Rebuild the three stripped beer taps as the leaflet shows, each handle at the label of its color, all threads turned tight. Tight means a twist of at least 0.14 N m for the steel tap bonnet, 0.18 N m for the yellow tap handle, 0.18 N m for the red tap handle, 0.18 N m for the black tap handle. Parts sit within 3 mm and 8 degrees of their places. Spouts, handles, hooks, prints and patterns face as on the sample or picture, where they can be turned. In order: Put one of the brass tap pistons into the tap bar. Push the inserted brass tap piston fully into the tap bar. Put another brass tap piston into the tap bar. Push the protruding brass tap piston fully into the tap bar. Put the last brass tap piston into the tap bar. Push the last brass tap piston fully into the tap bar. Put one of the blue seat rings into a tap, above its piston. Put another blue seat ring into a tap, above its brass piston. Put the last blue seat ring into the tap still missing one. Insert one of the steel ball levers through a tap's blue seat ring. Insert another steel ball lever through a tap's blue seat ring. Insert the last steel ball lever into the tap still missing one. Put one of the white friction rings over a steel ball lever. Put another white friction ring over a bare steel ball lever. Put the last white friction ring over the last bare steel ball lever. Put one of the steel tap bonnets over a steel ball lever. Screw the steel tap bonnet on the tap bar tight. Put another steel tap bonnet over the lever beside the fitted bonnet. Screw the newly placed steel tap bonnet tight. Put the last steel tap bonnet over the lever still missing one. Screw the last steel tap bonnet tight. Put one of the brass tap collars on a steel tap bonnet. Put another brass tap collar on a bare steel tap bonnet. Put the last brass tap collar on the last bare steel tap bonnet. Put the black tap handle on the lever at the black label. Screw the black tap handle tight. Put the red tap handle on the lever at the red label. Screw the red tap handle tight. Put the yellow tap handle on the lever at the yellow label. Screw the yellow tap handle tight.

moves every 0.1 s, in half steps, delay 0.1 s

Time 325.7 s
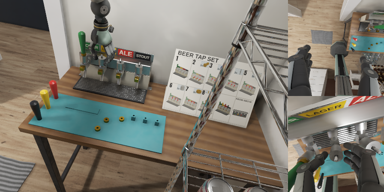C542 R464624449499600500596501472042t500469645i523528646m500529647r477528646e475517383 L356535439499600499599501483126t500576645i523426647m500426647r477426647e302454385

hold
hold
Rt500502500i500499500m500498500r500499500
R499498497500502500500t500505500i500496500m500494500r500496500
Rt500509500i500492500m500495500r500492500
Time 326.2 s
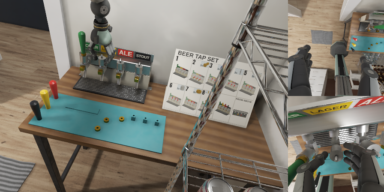C542 R464624449500600500597501476038t500471645i523527646m500527647r477527646e475517383 L356535439499600499599501483126t500576645i523426647m500426647r477426647e302454385

R497498498500504500500t500505500i500496500m500495500r500496500
R497498498500508500500t500505500i500496500m500499500r500496500
R497498498500516500500t500501499i500501500r500501500
R497498498500532500500t500507498i500497500m500495499r500497500
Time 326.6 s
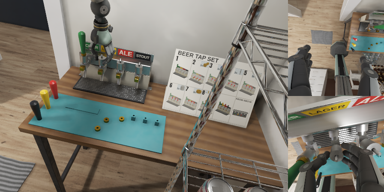C542 R464624449499600500596501471032t500476645i523522646m500525647r477522646e475517383 L357535439499600499599501483126t500576645i523426647m500426647r477426647e302454385

R498498499501550498500t500514495i500494498m500490497r500494498
R498498499501572498500t500518493i500491497m500487496r500491497
R500498500500590500500t500516494i500493498r500493498
R501498498500600500500t500516494i500495499m500484496r500495499
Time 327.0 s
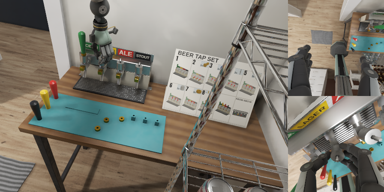C542 R464624450500600500574500433029t500480644i523516644m500526647r477515644e476519382 L356535439499600499599501483126t500576645i523426647m500426647r477426647e302454385

R502496497501600498500
R502496497501600498500i500497500m500482495r500498500
R502498497500600500500m500481495r500498500
R502496497500602500500e492518502
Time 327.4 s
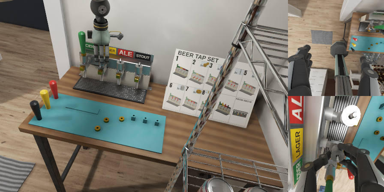C542 R465624450500600500499500400028t500481644i523513644m500527647r477512644e476525382 L356535439499600499599501483126t500576645i523426647m500426647r477426647e301454385

R502496494501600498500e495510504
R502498494501598498500t500514495i500499499m500482495r500499500e494502505
R502498494500602500500t500513496m500483496r500501500
R501496496501602498500t500512496i500501500m500484496e492502502
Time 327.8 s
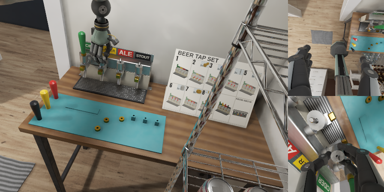C542 R465624450500600500437500422028t500480644i523512644m500526647r477512644e477526381 L356535439499600499599501483126t500576645i523426647m500426647r477426647e302454385

R499498494501600498500e492498504
R499498494501600498500t500511496e492498504
R499498494500600500500t500510497m500484496e492502504
R499498494500602500500
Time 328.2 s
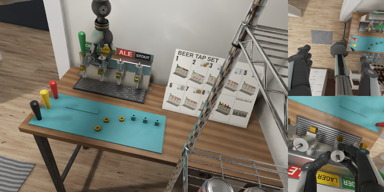C542 R466624449500600500400500496029t500480644i523513644m500526647r477513644e477526381 L357535439499600499599501483126t500576645i523426647m500426647r477426647e302454385

R499498494501600498500m500485496r500501501e495504504
R499498494501600498500t500510497i500501500e494494505
R497498493501602498500t500509497m500486496e495498504
R496498495501602498500r500501500e494504505
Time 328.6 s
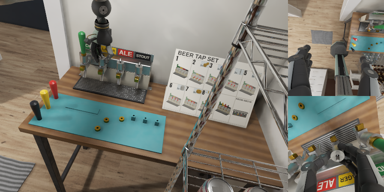C542 R466624449500600500425500566029t500480645i523514644m500526647r477514645e478526381 L356535439499600499599501483126t500576645i523426647m500426647r477426647e302454385

R498498496500592500500t500508498i500501501m500487497e493506503
R498498496500558500500r500501500
R499498497500522500500i500501501
Rt500508497
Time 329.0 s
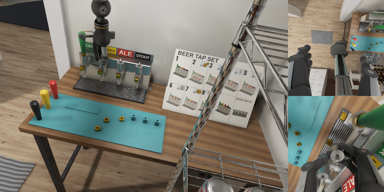C542 R465624448500600500461500592029t500480645i523515645m500526647r477514645e478527380 L356535439499600499599501483126t500576645i523426647m500426647r477426647e302454385

Rt500507497i500501500m500489497r500501500
Rt500505498m500492498
Rt500502500m500497500
R499498497500498500500t500500501m500501500
R498498499500494500500t500499500
R498500499500490500500i500501500m500501500r500501500
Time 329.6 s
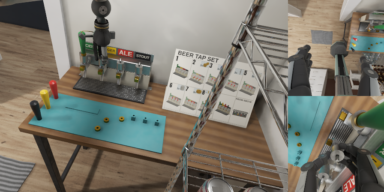C542 R465624448500600500460500592031t500478645i523516645m500527648r477515645e478526381 L356535439499600499599501483126t500576645i523426647m500426647r477426647e302454385

R498498499500476500500t500499499i500502500m500501500r500502500
R498498499500458500500t500497500i500504500m500503500r500504500
R498498499500432500500t500493500i500509501m500506500r500509501
R498498499500410500500t500491499i500510501m500505499r500510501e485482507
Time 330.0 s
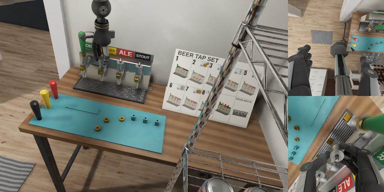C542 R465624449500600499438500579036t500476645i523518645m500529648r477518645e477525381 L357535439499600499599501483126t500576645i523426647m500426647r477426647e302454385

R498498499500400500500t500494500i500508501m500502499r500508501
R498496499500398500500t500497500m500499500r500505501
R499498497500400500500m500498500
R499498497499400502500i500502500m500497500e483478510
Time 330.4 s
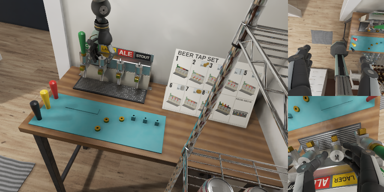C542 R465624449501600500403501524045t500469645i523527646m500532647r477527646e476521382 L356535439499600499599501483126t500576645i523426647m500426647r477426647e302454385

R498498496499398502500t500501500m500497500r500501500
R498496499500398500500e490496508
R497496498502398501500e498508503
R497498498499398502500e495508504 Le505500506
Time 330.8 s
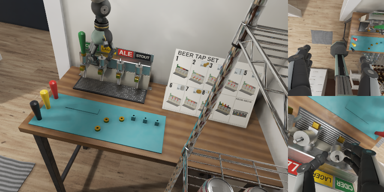C542 R465624449501600500413500450042t500470645i523528646m500529647r477528646e475517383 L356535439499600499599501483126t500576645i523426647m500426647r477426647e302454385

R498500496500398500500
R497500498500398500500e493504507
R498494499500400500500e495508504
R499500494500400500500e498510503
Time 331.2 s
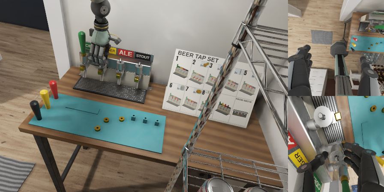C542 R465624450500600500473500404041t500470645i523529646m500529647r477528646e475517383 L357535439499600499599501483126t500576645i523426647m500426647r477426647e302454385

R496498495499396502500
R498498496499396502500e489502505
R497496498500398500500e495508507
R498498496500398500500e495508504
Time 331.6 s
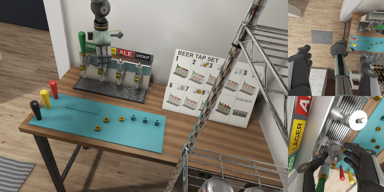C542 R464624449500600500547500412041t500470645i523529646m500529647r477528646e475517383 L357535439499600499599501483126t500576645i523426647m500426647r477426647e302454385

R496498495499398502500e494506505
R499498494499404502500
R501498496502442501500
R499496497502478501500
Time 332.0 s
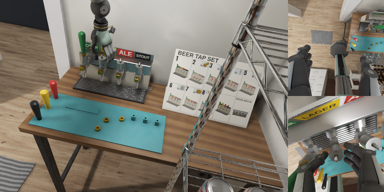C542 R464624449500600499594500467041t500470645i523529646m500529647r477528646e475517383 L357536439499600499599501483126t500576645i523426647m500426647r477426647e302454385

hold
hold
Rt500502500i500499500m500497500r500499500
R497498498501502498500t500505500i500495500m500494500r500495500
R497498498501504498500t500505500i500492500
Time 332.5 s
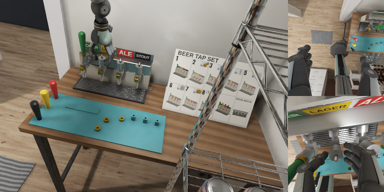C542 R464624449499600500597501476040t500470645i523529646m500528647r477528646e475516383 L356535439499600499599501483126t500576645i523426647m500426647r477426647e302454385

R497498498500504500500t500505500i500496500m500494500r500495500
R498498499500508500500t500505500i500496500m500499499r500495500
R497498498500514500500t500505500i500496500r500495500
R497498498500530500500t500504499i500499500m500496499r500499500
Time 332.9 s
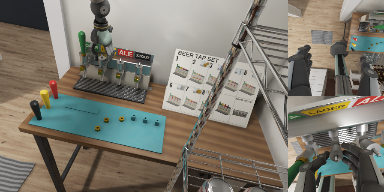C542 R464624449500600500596500471032t500476645i523522646m500525647r477522646e475517383 L357535439499600499599501483126t500576645i523426647m500426647r477426647e302454385

R498498499500550500500t500510497i500496499m500490498r500497499
R500498500500574500500t500515494i500494498m500486497r500495498
R500498500501592498500t500509497i500497499m500490498r500498499
R503498499501598498500t500507498m500488498r500499500
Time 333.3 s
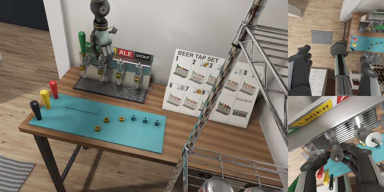C542 R464624450500600500574500432030t500479644i523517645m500526647r477517645e476520382 L356535439499600499599501483126t500576645i523426647m500426647r477426647e302454385

R503498499500598500500t500508497i500499500m500487497r500499500
R503498499500600500500t500510497i500498500m500486497r500498500
R501498498501600498500t500512495i500497499m500485496r500497499
R502498497501600498500t500514495i500497499m500484496r500496499
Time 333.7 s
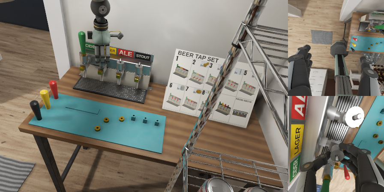C542 R464624450500600500508500400030t500479645i523516645m500526647r477516645e476525382 L356535439499600499599501483126t500576645i523426647m500426647r477426647e302454385

R502498497501602498500t500515494i500497499m500483495e492512504
R502498497501602498500t500516494
R503498495501600498500i500497499m500481495r500498499e492500504
R502498494500598500500t500515495
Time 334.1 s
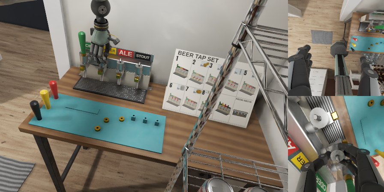C542 R465624450501600500444500417029t500480644i523514644m500526647r477513644e476527381 L356535439499600499599501483126t500576645i523426647m500426647r477426647e302454385

R502498494500600500500t500514495i500499500m500483496e492500504
R500498493501600498500t500513496r500501501e495496504
R500498493501600498500t500512496i500500501m500485497
R500498493501600498500t500511496e495502504
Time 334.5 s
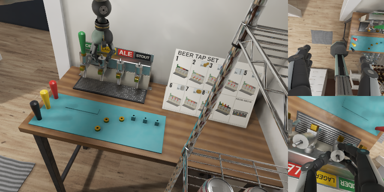C542 R466624450500600500403500478029t500480644i523513644m500527648r477512644e477526381 L356535439499600499599501483126t500576645i523426647m500426647r477426647e302454385

R497498493501602498500t500510496i500501500m500486496r500501500e494498505
R497498493501600498500t500508497m500486497r500502500e495500504
R497498493500602500500t500507497i500502500m500487497e494504505
R496498495500600500500t500507498m500486497e492504504
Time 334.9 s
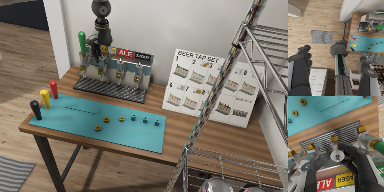C542 R466624449500600500419500559030t500479645i523514645m500527648r477514645e478526381 L357535439499600499599501483126t500576645i523426647m500426647r477426647e302454385

R496498495501592498500t500508497i500501500m500484496
R498498496501558498500t500511497i500499500m500484496r500499500e493504507
Rt500509497i500499500m500485496
R498498496t500505499i500501501m500487497r500502501
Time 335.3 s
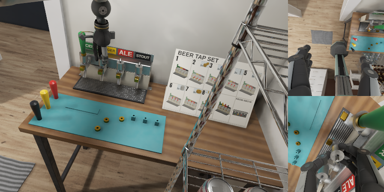C542 R465624448500600500461500592030t500479645i523514645m500526648r477515645e478526380 L357535439499600499599501483126t500576645i523426647m500426647r477426647e302454385

R498498496500500500500t500506498m500486497r500502501
Rm500487497
Rt500504499i500501500m500491498
Rt500501500m500497500
R498500496498498499500t500499500i500500499m500501500
R499500497498494499500
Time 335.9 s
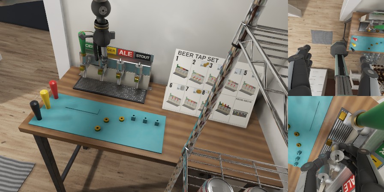C542 R465624448500600500461500592031t500478645i523516645m500526648r477516646e478526380 L357535439499600499599501483126t500576645i523426647m500426647r477426647e302454385

R498498499500488500500t500499500i500501500m500501500r500501500
R498498499500476500500t500499500i500502501r500502500
R499498497500458500500t500497500i500504501m500503500r500504500
R498498499500432500500t500493500i500509501m500505499r500509500
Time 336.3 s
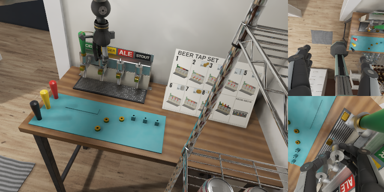C542 R465624449500600499448501585034t500476645i523517645m500528648r477517646e477526381 L356535439499600499599501483126t500576645i523426647m500426647r477426647e302454385

R500498500500410500500i500510501m500504499r500509501
R498496499499400502500i500508501m500501499r500508501e483478510
R498496499499398502500i500505500m500498499
R498498499500398500500i500503500
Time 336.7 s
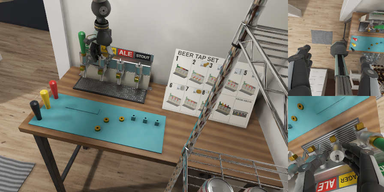C542 R465624449500600499406500535043t500470645i523526646m500532647r477526646e476521382 L357535439499600499599501483126t500576645i523426647m500426647r477426647e302454385

R498498499502398501500m500497500
R498496499502398501500m500498500r500501500
R499498497500398500500e490496508
R497498498500398500500
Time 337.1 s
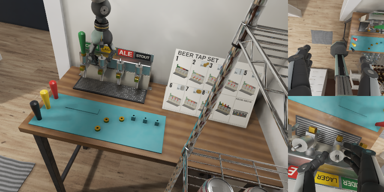C542 R465624449500600500405500468041t500470645i523528646m500529647r477528647e475518383 L356535439499600499599501483126t500576645i523426647m500426647r477426647e302454385

R497500498499400502500e488504507
R497498498500398500500e494508505
R498498496500398500500e495506504
R497496498500398500500e494506505
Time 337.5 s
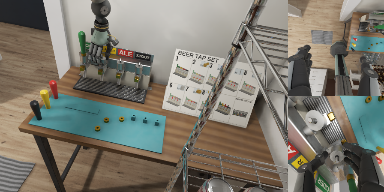C542 R465624450500600500463500407041t500470645i523528646m500529647r477528647e475517383 L356535439499600499599501483126t500576645i523426647m500426647r477426647e302454385

R496498495500398500500
R498496496500398500500e494500505
R498498496500400500500e495510504
R498498496499400502500e492508504
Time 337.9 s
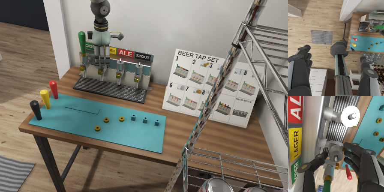C542 R464624449500600501538500408041t500470645i523528646m500529647r477528647e475517383 L356535439499600499599501483126t500576645i523426647m500426647r477426647e302454385

R498500496499398502500e491504506
R498498496500398500500e493506503
R498496496500404500500
R499498494500440500500
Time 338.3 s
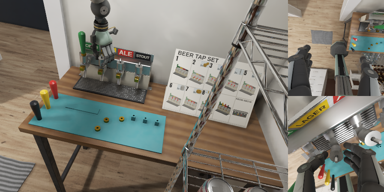C542 R464624449500600500587500451041t500470645i523528646m500529647r477528647e475517383 L357535439499600499599501483126t500576645i523426647m500426647r477426647e302454385

hold
hold
hold
R498498499t500505499i500497500m500496500r500497500
Rt500506499i500494500m500493500r500495500
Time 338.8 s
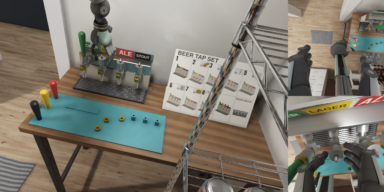C542 R464624449500600500597500476041t500470645i523528646m500529647r477528647e475516383 L356535439499600499599501483126t500576645i523426647m500426647r477426647e302454385

R497498498500502500500i500496500m500495500r500495500
R498498496500504500500t500505500i500496500m500495500r500495500
R497498498500508500500t500504500i500496500m500500499r500495500
R497498498500514500500t500499500i500496500r500495500
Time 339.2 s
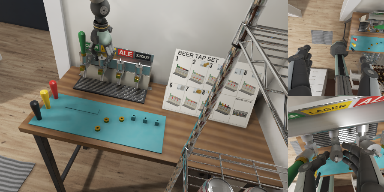C542 R464624449500600500596500474032t500475645i523523646m500525647r477523647e475517383 L357535439499600499599501483126t500576645i523426647m500426647r477426647e302454385

R497498498500532500500t500501500i500501500m500498499r500500499
R499498497500550500500t500507498i500498499m500493499r500498499
R500498500501572498500t500515495i500495498m500489498r500495498
R500498500501592498500t500519493i500492498m500488497r500492498
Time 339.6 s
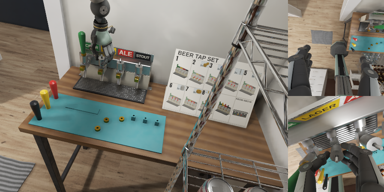C542 R464624449500600500585500447030t500477645i523521646m500525647r477520646e475519383 L357535439499600499599501483126t500576645i523426647m500426647r477426647e302454385

R500498500501600498500m500487496
R501498498500598500500i500495499m500484496r500495499
R502498497500600500500i500496499m500483496r500496499
R502496497501600498500m500482495
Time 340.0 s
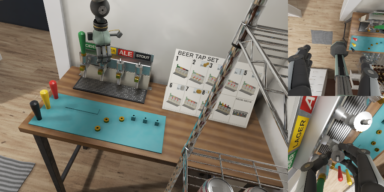C542 R464624450500600500536500407028t500481644i523514644m500527647r477513644e476523382 L356535439499600499599501483126t500576645i523426647m500426647r477426647e302454385

R502496494501602498500t500515495
R502498494501602498500t500514495i500499500m500482496r500499500e494510501
R501498496501600498500t500513495i500501500m500483496
R501498496501600498500r500501500e492502502
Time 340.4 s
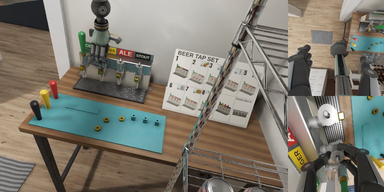C542 R465624450501600500453500412028t500480644i523512644m500526647r477512644e476527382 L357535439499600499599501483126t500576645i523426647m500426647r477426647e302454385

R502498494502600501500t500512496m500485496
R502498494500600500500t500511496e492500504
R499498494501600498500e493498507
R499498494501600498500e495502504
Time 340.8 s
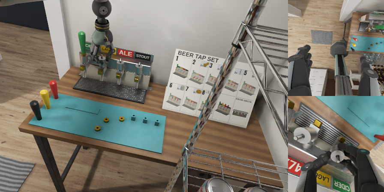C542 R466624449500600499405500468029t500480644i523513644m500526647r477512644e477526381 L357535439499600499599501483126t500576645i523426647m500426647r477426647e302454385

R499498494501602498500m500484496e494502501
R499498494501600498500e494504505
R499498494501598498500e495502504
R498498496500600500500e491498506
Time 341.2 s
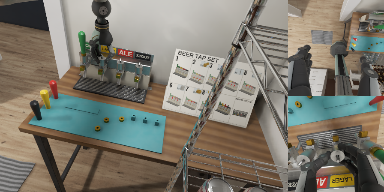C542 R466624449500600500409500542029t500480644i523513644m500526647r477512644e478527381 L357535439499600499599501483126t500576645i523426647m500426647r477426647e302454385

R498498496500602500500
R496498495501594498500e495506504
R498498496501560498500
hold
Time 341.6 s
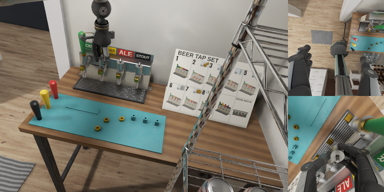C542 R465624448500600500452500588029t500480644i523513644m500526647r477512644e478527380 L356535439499600499599501483126t500576645i523426647m500426647r477426647e302454385

hold
hold
Rt500506498m500492498
Rt500501500m500499500
R498498499498494499500t500499500i500501500m500501500r500501500
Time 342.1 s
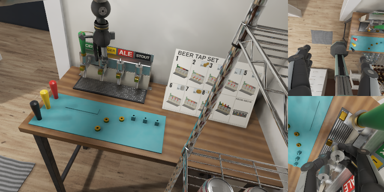C542 R465624448500600500461500592029t500479644i523513644m500526647r477512644e478527380 L356535439499600499599501483126t500576645i523426647m500426647r477426647e302454385

R498498499498488499500
R498498499500476500500t500499500i500502500m500501500r500502500
R500498500500458500500i500502500m500501500r500502500
R500498500500432500500t500495500i500506501m500505500r500506501
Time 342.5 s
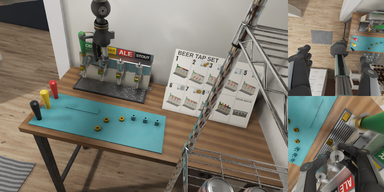C542 R465624449500600500444501583033t500477645i523515644m500528647r477514644e477526381 L357535439499600499599501483126t500576645i523426647m500426647r477426647e302454385

R498498499499410502500t500492500i500511502m500506500r500512502
R498498499499400502500t500492500i500511502m500504500r500512502e483478510
R498498499500398500500t500495500m500500499
R498496496500398500500t500498500i500505501r500505501
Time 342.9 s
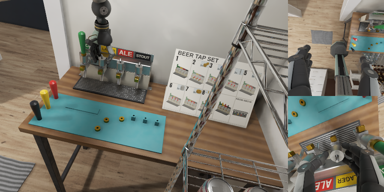C542 R465625449500600500406500534045t500470645i523525646m500533647r477524646e476523382 L357535439499600499599501483126t500576645i523426647m500426647r477426647e302454385

R499498497499398502500m500497500
R498498499499400502500m500497500
R498498499500398500500r500501500
R497496498502398501500e496500502
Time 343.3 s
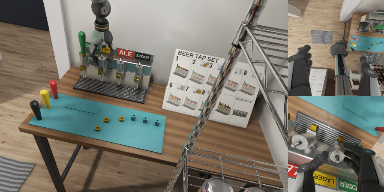C542 R465625449500600499409500460043t500469645i523528647m500530647r477528647e475518383 L357535439499600499599501483126t500576645i523426647m500426647r477426647e302454385

R497498498502398501500e499508502
R498500496500398500500e493508503
R497498498500398500500e493504507
R498498496499398502500e491504503
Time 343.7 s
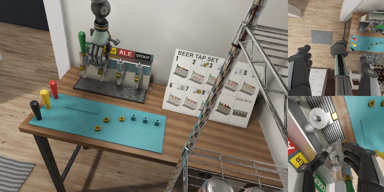C542 R465625450500600500472500404042t500469645i523528647m500529647r477528646e475518383 L357536439499600499599501483126t500576645i523426647m500426647r477426647e302454385

R498496496500400500500e495504504
R498498496500398500500e494506505
R498498496500396500500e494504505
R498498496500398500500e494502505
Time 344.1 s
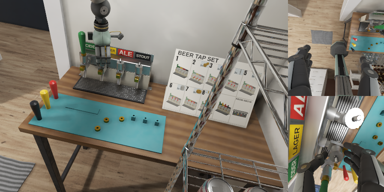C542 R465625449500600500537500407042t500469645i523528647m500529647r477528646e475518383 L356536439499600499599501483126t500576645i523426647m500426647r477426647e302454385

R498496496499398502500e491504503
R496498495499396502500e492506504
R498498496500406500500
R499498497500440500500
